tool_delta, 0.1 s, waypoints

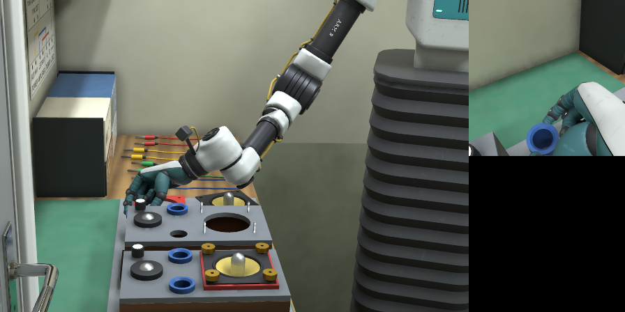R -181 628 1390, -42 74 -52, -78 0 62, 22, tips 15 20 124, 15 71 125, 7 44 66, -10 41 59, -21 40 53. Base. Camera 697, 1 34 94, 100 -4 0

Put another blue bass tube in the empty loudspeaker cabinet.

R532500463500500500485t502516497i502485497m500501497r499502497l500501498 B500500500
